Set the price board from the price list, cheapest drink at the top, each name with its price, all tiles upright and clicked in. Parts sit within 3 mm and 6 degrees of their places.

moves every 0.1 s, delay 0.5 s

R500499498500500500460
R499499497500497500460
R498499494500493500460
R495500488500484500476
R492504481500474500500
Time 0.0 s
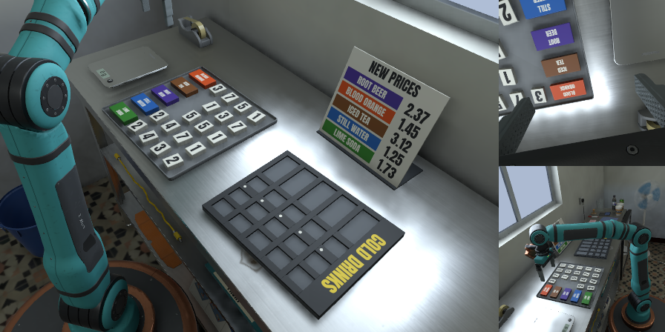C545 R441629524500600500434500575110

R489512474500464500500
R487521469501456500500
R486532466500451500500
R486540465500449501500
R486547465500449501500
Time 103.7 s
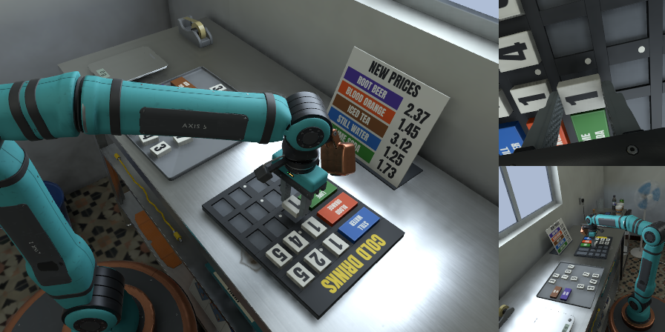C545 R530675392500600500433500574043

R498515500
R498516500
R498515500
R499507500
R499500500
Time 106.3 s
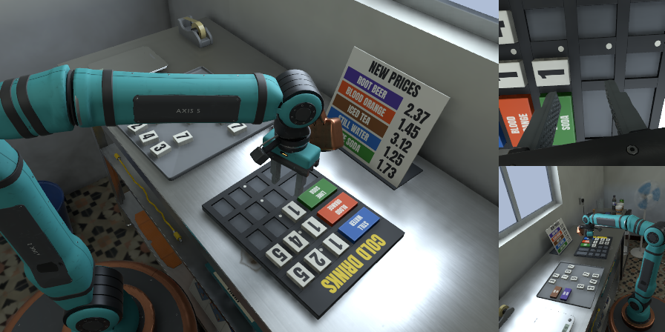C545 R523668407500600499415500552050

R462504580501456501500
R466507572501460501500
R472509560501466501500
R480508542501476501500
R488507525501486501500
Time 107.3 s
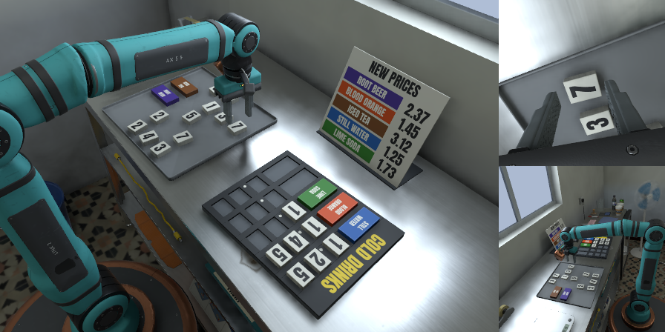C545 R497671467500600499418499443050

hold
hold
R500499498
hold
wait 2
R499507499500500500507
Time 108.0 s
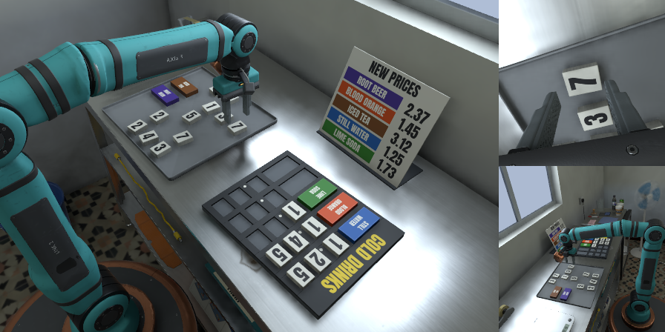C545 R497672468500600500419500442050

R499516499
R499521499500499500500
R499520499
R499514499
R499509499
R499504499
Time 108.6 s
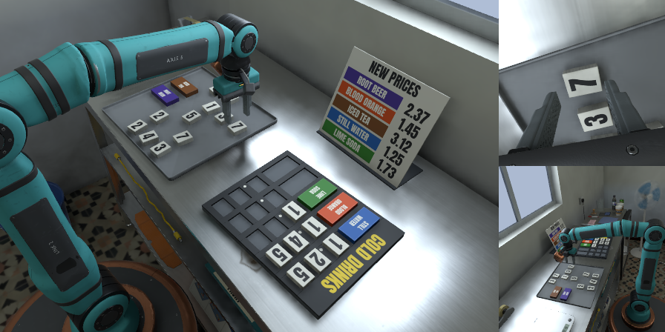C545 R497674467500600500419500442057

R499501499
hold
hold
hold
R500499500500500500460
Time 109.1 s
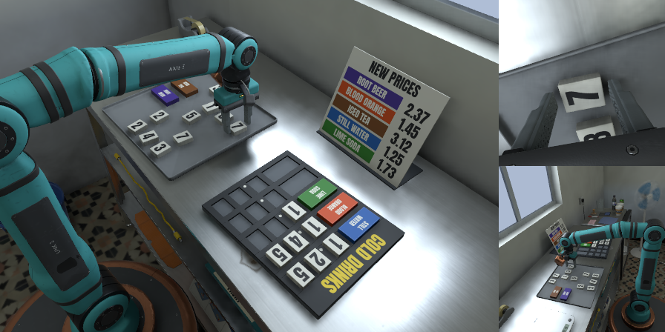C545 R497681467500600500419500441057

R500499500500500500460
R499499499500500500460
R499499499501500500490
R499494499501500500490
R499486499500500500490
R500477497500501500500
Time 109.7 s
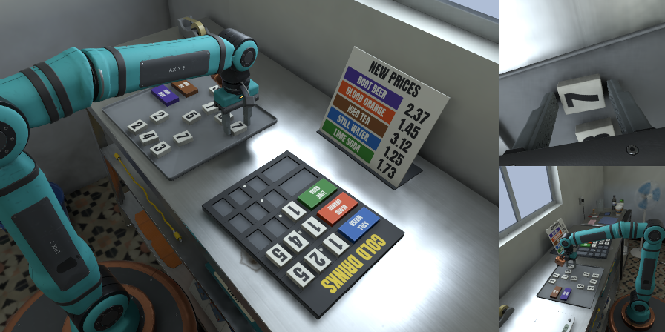C545 R497681467500600500419500441043

R501470494500503500500
R504469482500509500500
R509474466500517500500
R515483446500526500500
R520491428500535500500
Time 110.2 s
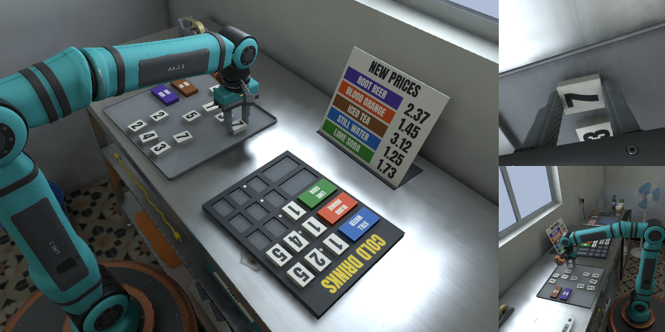C545 R496678467500600500419500441043

R523496415499541500500
R524499408499545500500
R525499407498546499500
R525500408498545499500
R524501410498544499500
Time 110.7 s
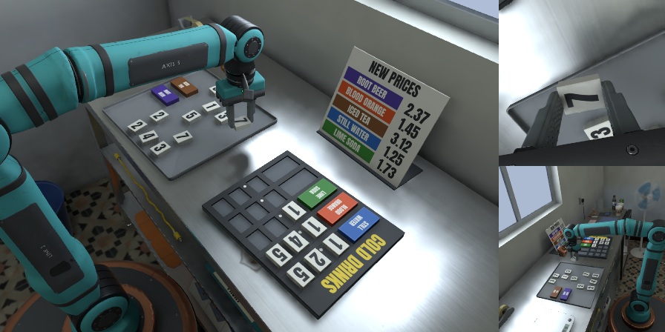C545 R501668451499600501406500466043

R524505411498543500500
R522509417498540500500
R518512430498534500500
R513513449499525499500
R507511470499515499500
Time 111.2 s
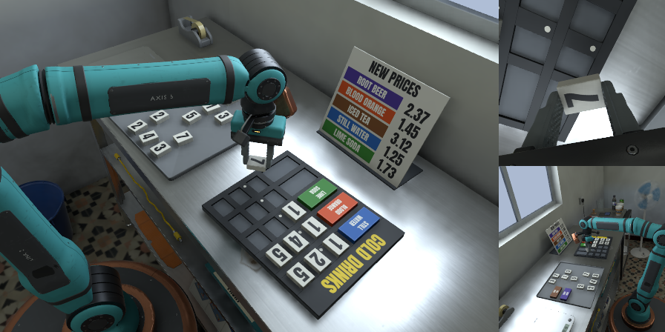C545 R512668411499600501406499533043

R503507485
R501503495499502500500
hold
R499500500
hold
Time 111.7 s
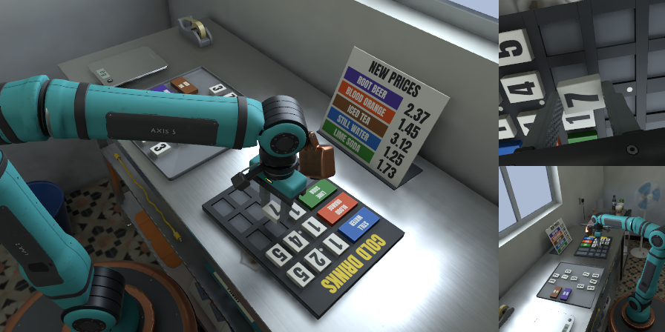C545 R519673384500600501431499572043

hold
hold
hold
hold
R499499501
hold
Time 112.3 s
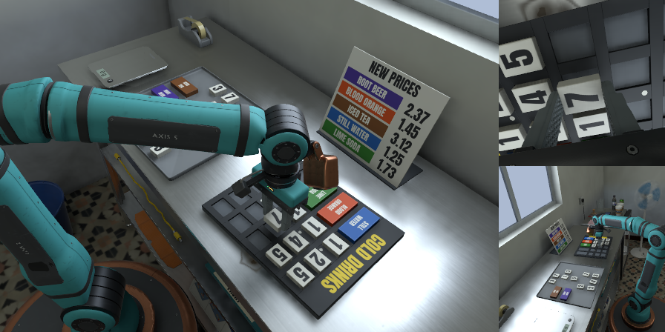C545 R519674382500600500432500574043

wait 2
R498504499
R498509499
R499512499
R499511500
R499512500
R499513500
R499514500
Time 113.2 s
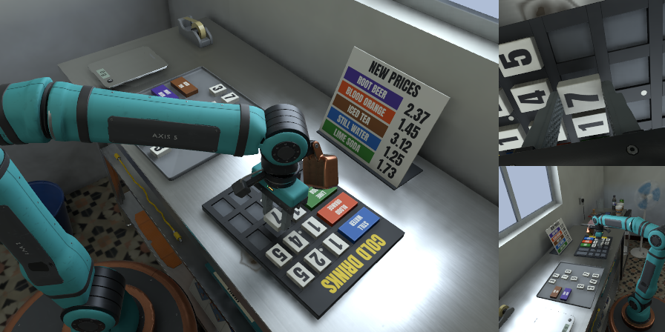C545 R519675383500600500432500574043

R498515500
R499516500
R499515500
R499507500
R499499499
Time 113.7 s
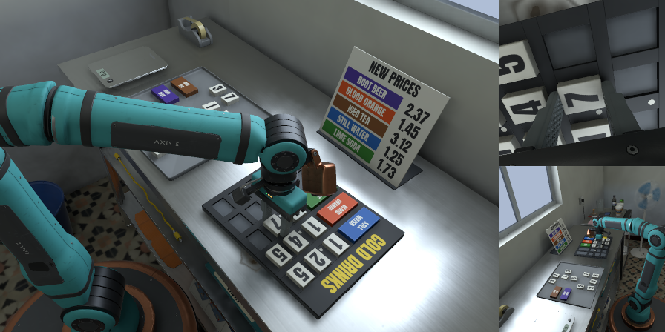C545 R519679383500600500432500574043

R499498499
hold
R498497500
hold
hold
R499499500
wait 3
R499499500500500500510
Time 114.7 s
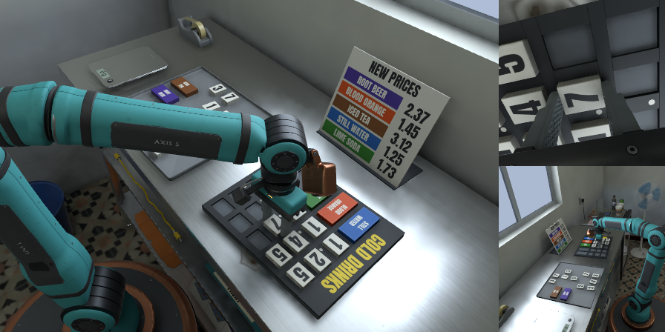C545 R519679383500600500432500574043

R499499500500500500507
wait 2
R499496499
R499489499
R497481500
R495474503500498500500
R488473509500494500500
R478478519500486500500
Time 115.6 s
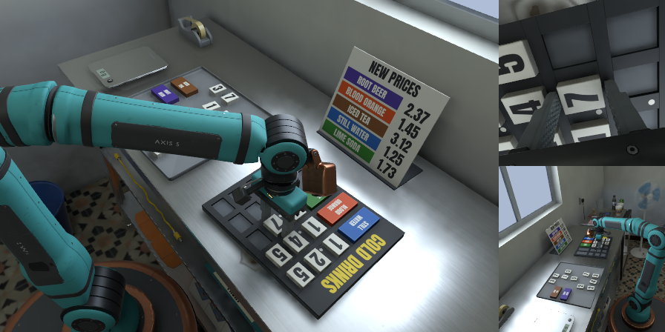C545 R519679383499600500432500574050

R464484530500478500500
R450491542500469500500
R440496550500463500500
R435499554501460500500
R435499553501460500500
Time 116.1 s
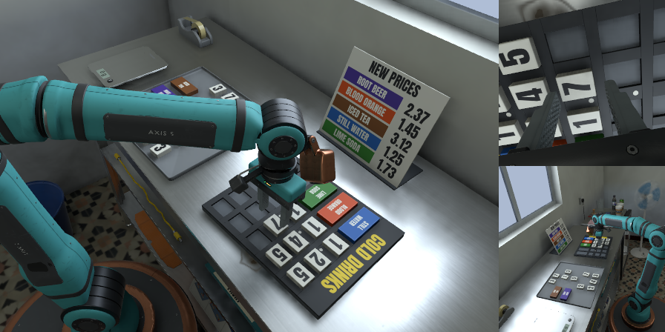C545 R516670385499600500427500569050

R438499551501461501500
R441499549501463501500
R444499547501465501500
R446500545501466501500
R447501544501467501500
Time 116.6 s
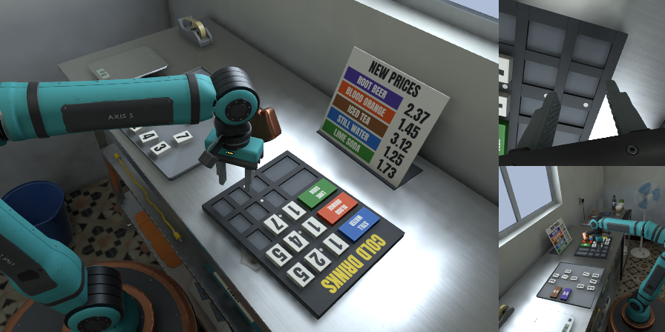C545 R492668407500600499403501522050

R448502543501468501500
R449504543501468501500
R453506539501471501500
R459509534501474501500
R470509525501482501500
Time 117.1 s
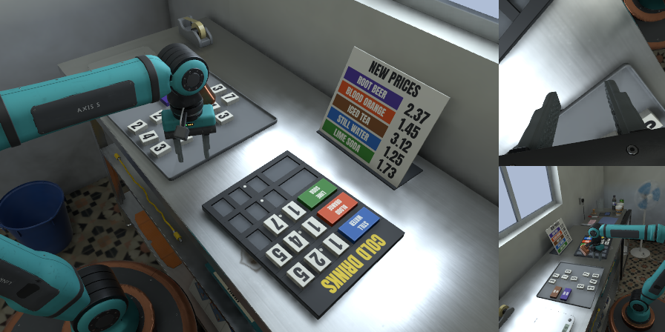C545 R468668427501600499405500469050

R482508515501489501500
R492505507
R497502502
hold
hold
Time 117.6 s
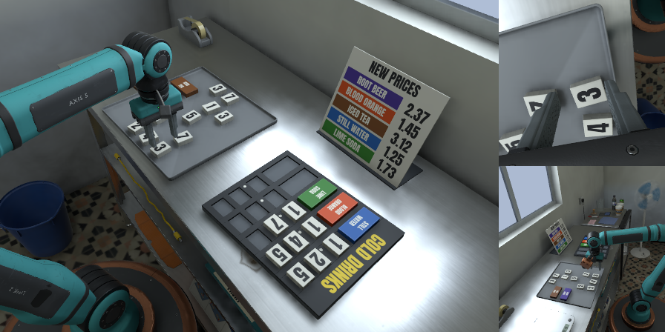C545 R449671443501600499426500433050

R499508500
R499516500
R500521500
R500520500
R500515499
R499510499
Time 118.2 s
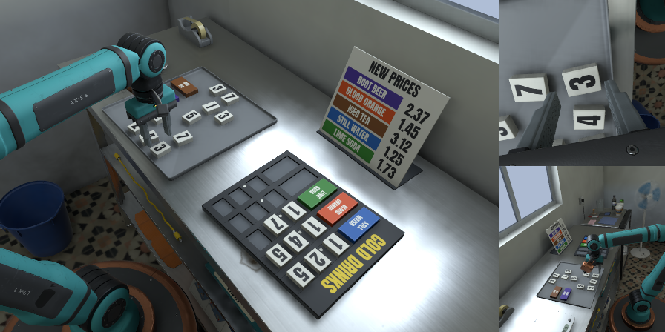C545 R447672445500600500428500430050

hold
hold
hold
R500499500500500500460
R500499500500500500460
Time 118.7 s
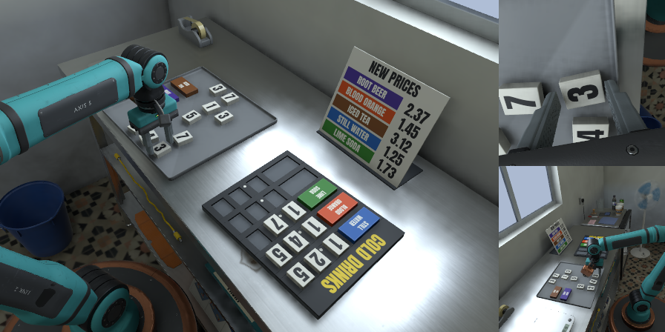C545 R447680445500600500428500430050

R500500500500500500460
R499500499500500500490
R499498499500500500490
R499491499500500500490
R500482499
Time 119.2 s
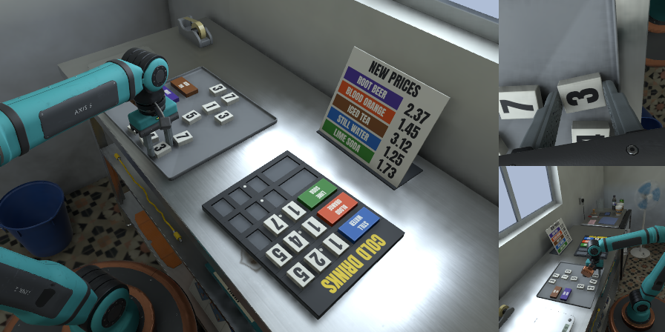C545 R447681445500600500428500430043

R502473497500501500500
R506468493500504500500
R515471482500512500500
R526478471500519500500
R534487461500525500500
R539494455499528499500
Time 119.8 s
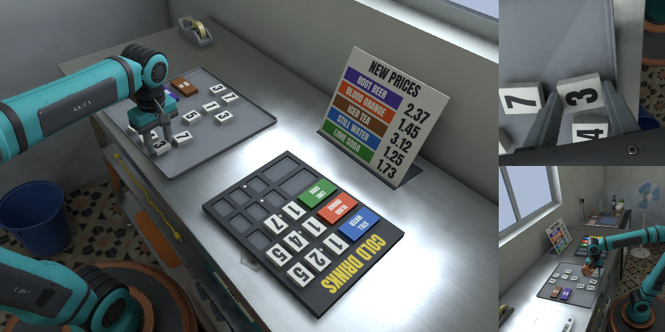C545 R448676445500600500428500430043

R541498453499530499500
R543500452499531499500
R543500451499532499500
R544501450499532499500
R545501450498532499500
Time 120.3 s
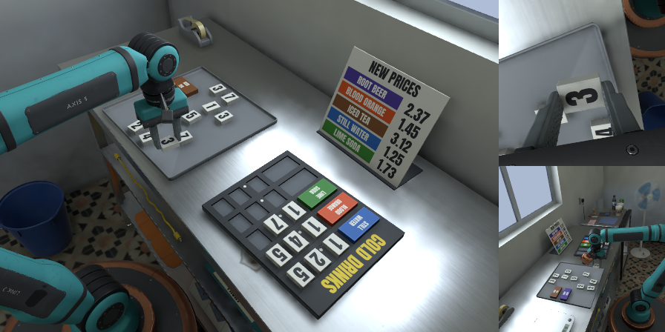C545 R459668433499600501412499453043

R546500449498533499500
R547500447498534500500
R549500444499536500500
R552503442499537499500
R553507440499538499500
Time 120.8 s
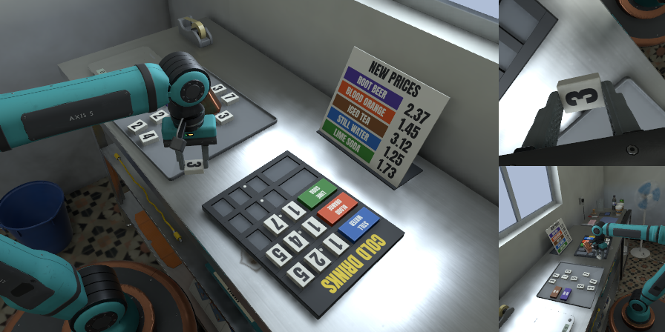C545 R477668412499600501400499499043

R548510445498535499500
R540512454498529500500
R527512468499520499500
R515510482499511499500
R506506492499505499500
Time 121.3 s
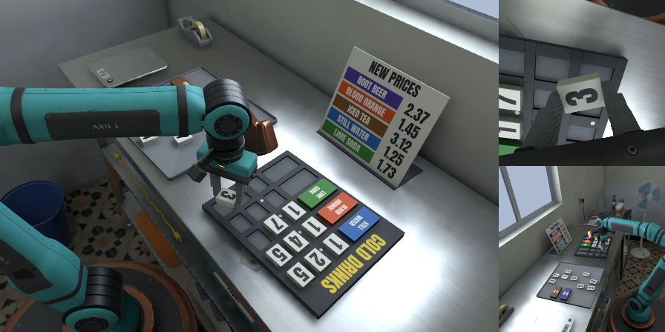C545 R499668388499600501414499551043

hold
hold
hold
R499505500
R499511500
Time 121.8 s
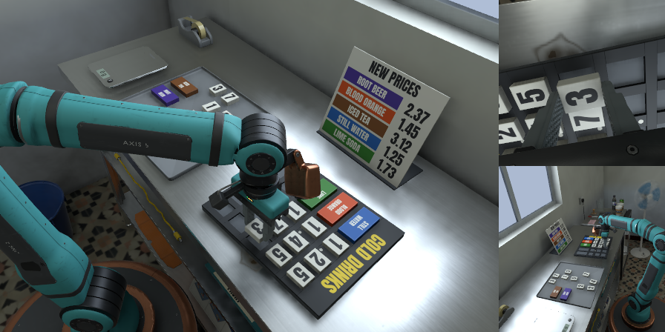C545 R510673375500600500432500573043

R499513500
R499511500
R498512499
R498513499
R499514500
R499517500
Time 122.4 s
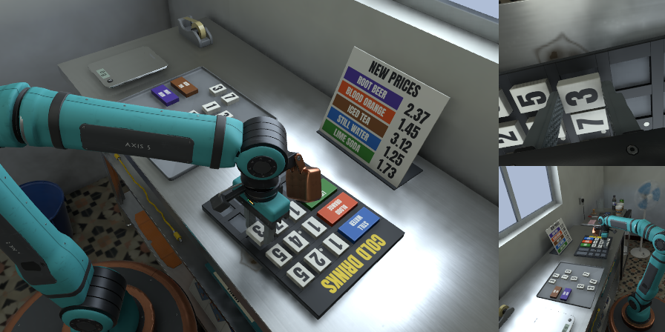C545 R511676375500600500432500574043

R499518500
R499515500
R499508500
R499500500
R499498500
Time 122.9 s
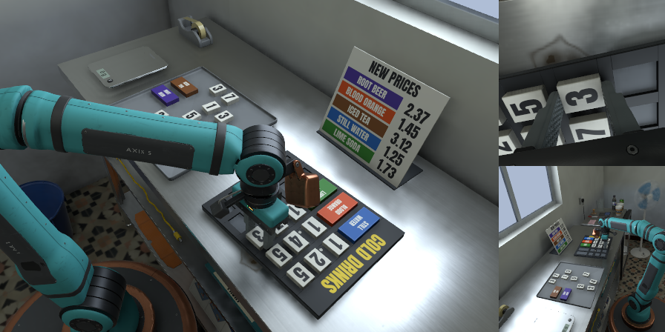C545 R510679375501600500432501574043

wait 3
R499498500500500501510
R499498500500500501507
hold
hold
R499495499
R499489499
R498481501
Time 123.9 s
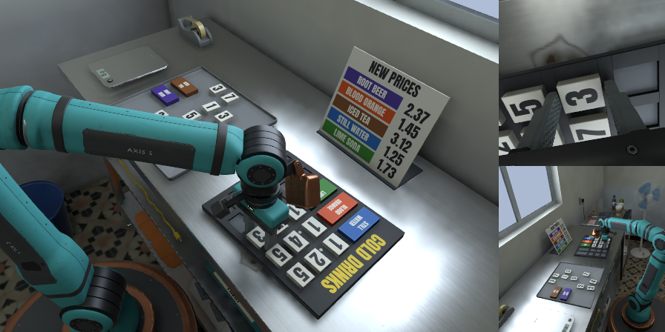C545 R511679375500600500432500574050

R496475505500498499500
R491474515500495499500
R483478529500490500500
R474486545500485500500
R467493559501480500500
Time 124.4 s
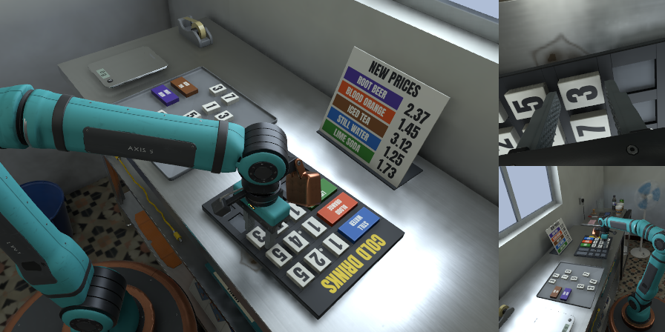C545 R510676375499600500432500574050

R462497567501478500500
R462499569501477501500
R462499569501477501500
R462500568501477501500
R462500568501477500500
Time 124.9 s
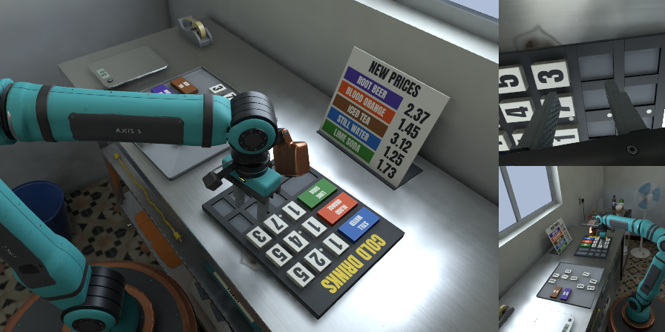C545 R503668389500600499421501562050

R462499567501477500500
R462499567501477500500
R462499568501477501500
R461500570501476501500
R460500573502476501500
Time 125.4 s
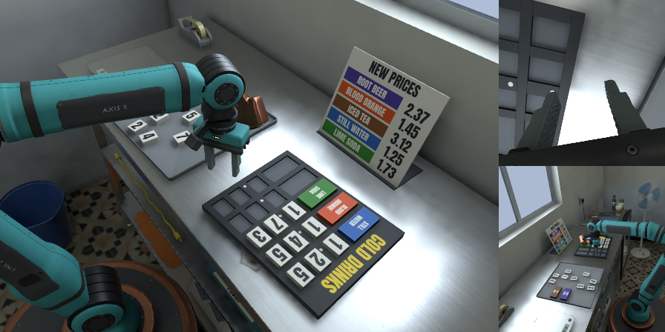C545 R487668419500600499405500531050

R458500576502475501500
R456499579501474501500
R455500581501472501500
R455500582501472501500
R455502580501473501500
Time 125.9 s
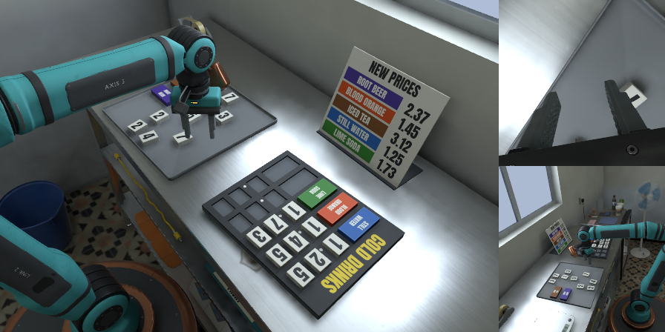C545 R471668449501600499400501495050

R457505577501474501500
R463508566501478501500
R471510553501482501500
R481508534501489501500
R489507518501494501500
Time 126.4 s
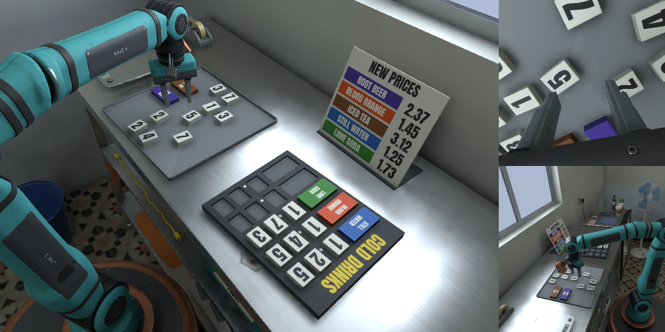C545 R453668484501600499410500456050

R496503507
hold
hold
hold
hold
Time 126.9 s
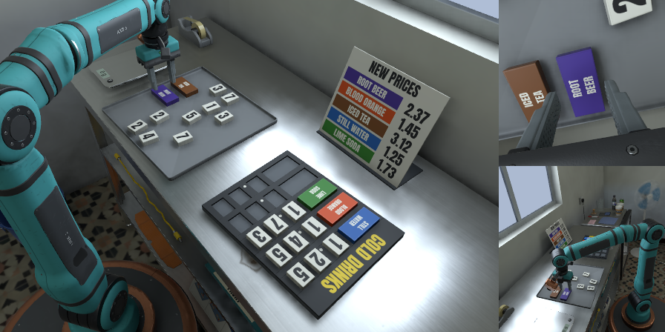C545 R441672506500600499423500436050

hold
R500499498
hold
R501499497
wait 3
R499507499500499500507
R499515499
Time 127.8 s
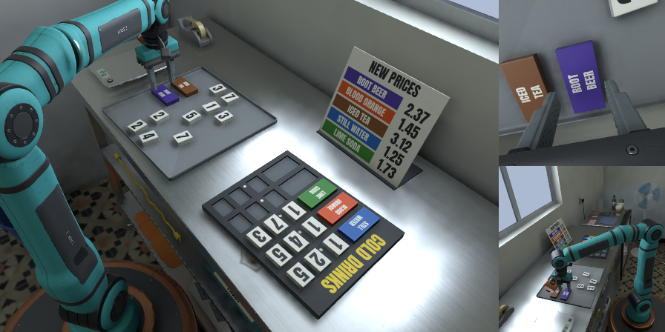C545 R441672506500600500424500435050

R499520499
R499520498
R499515498
R499509499
R500504499
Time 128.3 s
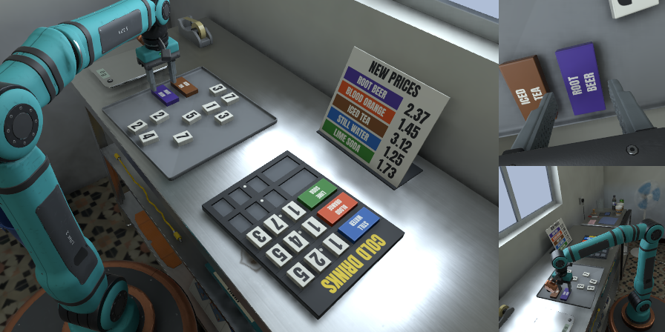C545 R441675506500600500424500435057

hold
hold
hold
R500498499500500500460
R500498499500500500460
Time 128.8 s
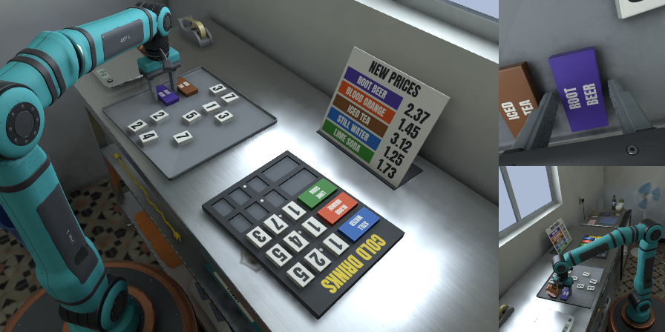C545 R441681506500600500424500435057

R500499499500500500460
R500499499500500500490
R500498498500500500490
R500490498500500500490
R500481498
R502472496501501500500
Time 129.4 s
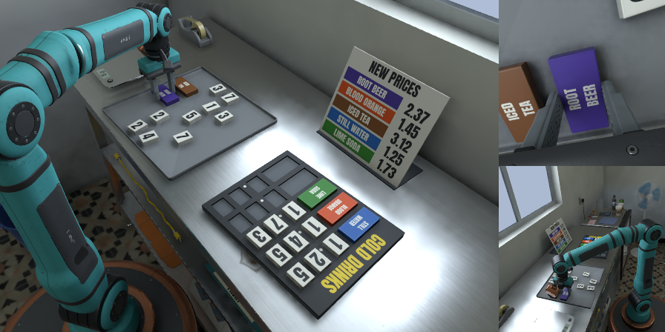C545 R441681506500600500424499435043

R507468492500503500500
R518471482500508500500
R530478470500514500500
R545487457500521500500
R555493446500526499500
R562497440500529499500
R565499437499531499500
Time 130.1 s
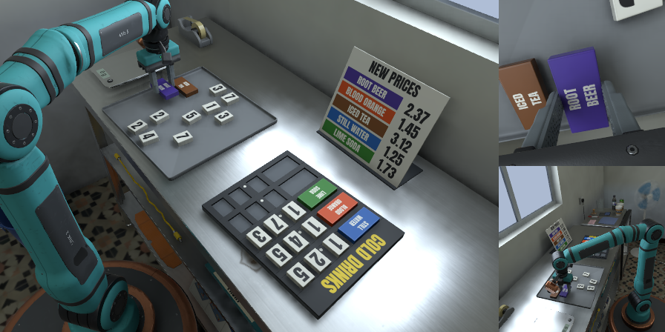C545 R442672505499600500423500436043

R566499437499531499500
R566500437499531499500
R565500436499531499500
R565499436499531499500
R566499436499531499500
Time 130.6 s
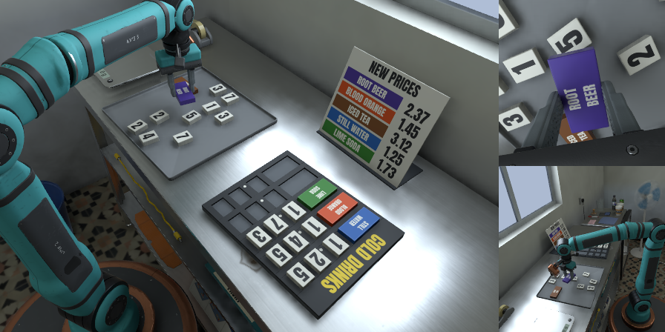C545 R463668484499600501406499466043

R566500437499531499500
R566500437499531499500
R566501437498530499500
R564503437498530499500
R561507440498529499500
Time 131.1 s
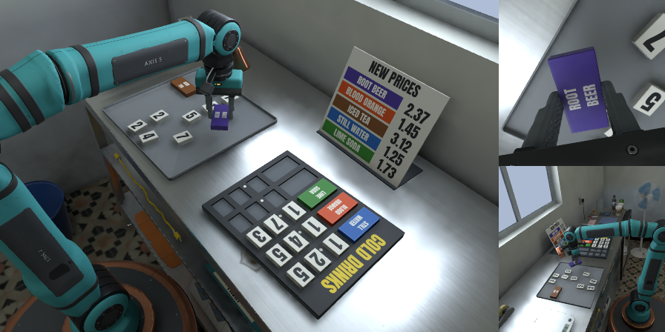C545 R492668457499600501401498513043

R552510449499525499500
R541513460499519499500
R526512475499512499500
R514509486
R505505495
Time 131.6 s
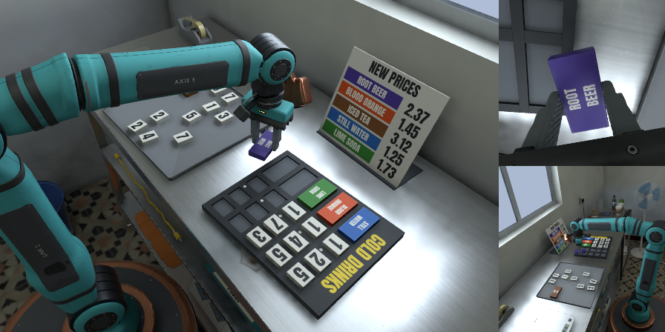C545 R520668430499600501417499556043

hold
hold
R499499500
hold
hold
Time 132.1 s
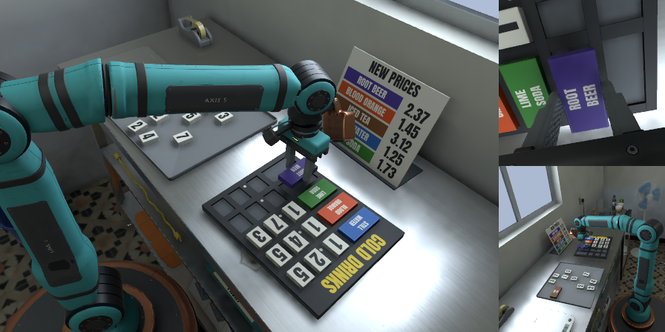C545 R534673416499600500432500573043

hold
R498499501
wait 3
R499504500500501500500
R499509499
R499511499
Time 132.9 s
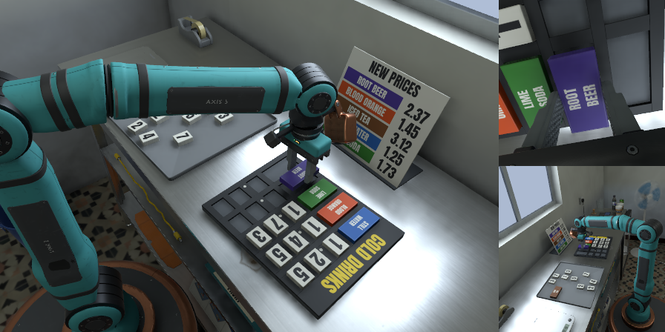C545 R534674416500600500432500573043

R499510499
R499511500
R499513500
R498514500
R499517500
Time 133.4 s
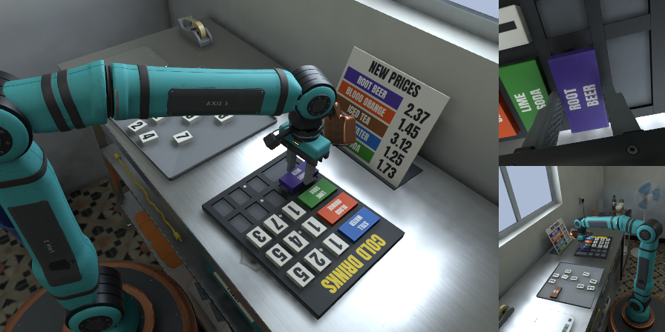C545 R534677416499600500433500574043

hold
R499516500
R498507500
R498500500
R498498500
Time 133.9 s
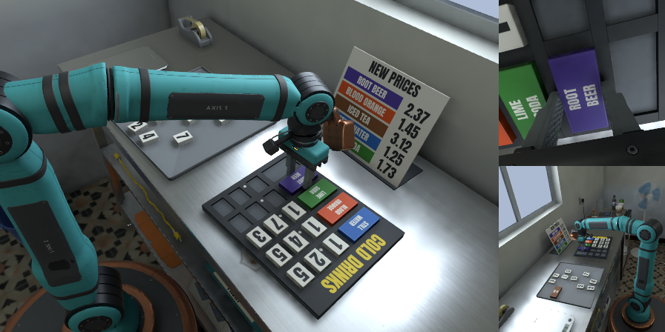C545 R534679416500600500433500574043

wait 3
R498498500500500500510
R498498500500500500507
hold
hold
R499495500
R499488500
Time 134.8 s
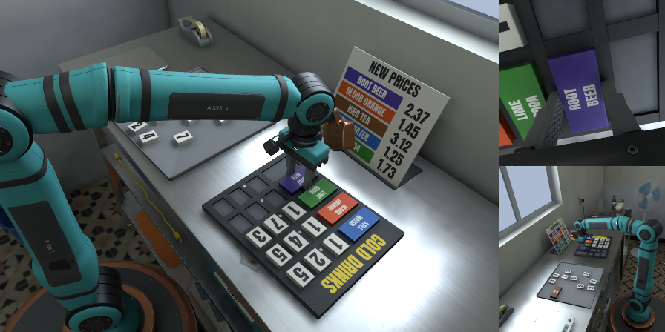C545 R534679416500600500433500574047

R497480501500499500500
R495474503500498500500
R485474509500493500500
R472479517500487500500
R456485528500479500500
